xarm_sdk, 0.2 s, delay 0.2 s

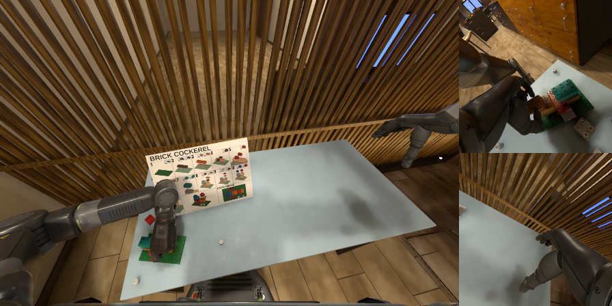R 394 -470 393, 0 0 -100, 100 0 0, 96, tips 15 -12 123, 21 106 124, 4 106 125, -13 107 122, -28 104 102. L 219 231 81, 6 9 -99, 100 -6 5, 21, tips 16 -22 106, 17 -71 109, 6 -45 63, -10 -43 56, -22 -42 51. Base. Head 0 46. Camera 78 -1 707, 69 0 -73, 0 -100 0
right.set_servo_cartesian([394.4, -469.9, 393.3, -179.9, 0.0, 90.1])
right.set_gripper_position(850)
right.move_thumb(15.0, -12.0, 123.1)
right.move_index(21.1, 105.6, 124.2)
right.move_middle(4.0, 106.3, 125.3)
right.move_ring(-12.5, 106.7, 121.6)
right.move_little(-28.1, 104.4, 102.2)
left.set_servo_cartesian([218.7, 230.9, 81.1, 176.9, -5.1, 87.1])
left.set_gripper_position(184)
left.move_thumb(15.6, -22.2, 106.1)
left.move_index(16.9, -71.1, 108.7)
left.move_middle(6.2, -44.8, 62.7)
left.move_ring(-9.9, -43.3, 55.9)
left.move_little(-21.7, -42.0, 51.2)
base.move(0.0, 0.0, 0.0)
head.move(0.0, 45.9)

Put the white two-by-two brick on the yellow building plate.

right.set_servo_cartesian([394.4, -470.0, 393.3, -179.9, 0.0, 90.0])
left.set_servo_cartesian([217.9, 231.3, 101.5, 176.9, -5.0, 87.1])
left.set_gripper_position(227)
left.move_thumb(15.4, -18.7, 106.1)
left.move_index(16.4, -75.5, 107.8)
left.move_middle(6.2, -43.7, 72.4)
left.move_ring(-9.9, -41.0, 63.3)
left.move_little(-20.7, -39.7, 57.4)
base.move(0.1, 0.0, 0.0)
head.move(-0.1, 45.9)
